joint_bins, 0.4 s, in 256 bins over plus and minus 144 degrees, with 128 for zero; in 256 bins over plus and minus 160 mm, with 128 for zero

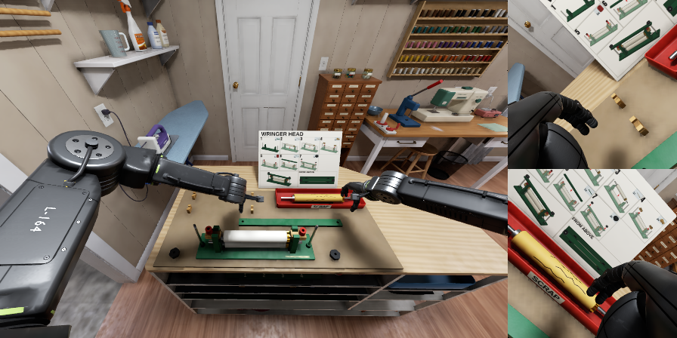R joints 99 68 -121 102 57 -40 53, 549 -353 165, -1 -2 -100, 100 0 -1, 57, tips 13 4 105, 20 74 105, 5 74 105, -9 33 55, -18 33 49. L joints 100 20 -125 100 51 -56 100, 552 49 148, -1 2 -100, -100 0 1, 58, tips 13 -4 105, 19 -74 105, 5 -75 106, -9 -34 56, -18 -33 50. Torso joints 810. Base. Camera 139 -2 670, 76 1 -65, 1 -100 0

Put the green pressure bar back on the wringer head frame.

119 124 128 121 119 136 136 183 128 128 128 128 128 128 128 128 128 128 128 128 128 128 128 120 127 129 122 122 129 129 183 128 128 128 128 128 128 128 128 128 128 128 128 128 128 128 127 128 128 128
